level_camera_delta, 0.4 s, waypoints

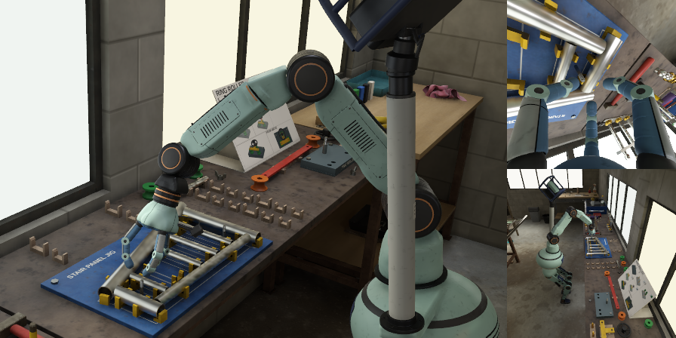R -193 788 1300, -26 89 -37, -51 -45 -73, 42, tips 0 -30 147, 24 14 147, -24 15 146. Base. Camera 1707, 3 38 92, 100 -7 0

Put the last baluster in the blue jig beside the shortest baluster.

R499480598499524501484t500505499i495497498m506496498 B500500500
